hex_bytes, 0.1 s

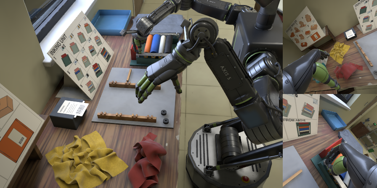R -54 738 1157, 0 100 0, -28 -1 96, 12, tips 8 33 123, 25 59 125, 3 61 125, -10 43 56, -22 41 51. L 30 501 553, -1 100 0, 99 1 10, 96, tips 15 12 123, 21 -106 124, 4 -106 125, -13 -107 122, -28 -104 102. Base. Camera 829, -3 67 74, 100 5 0

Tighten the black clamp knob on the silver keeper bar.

7FA8017FE800800800FF87B476481A81B84C81982486F8258008008008008008008028057FD800800800000800800800800800800800800800800800800800800800800800800
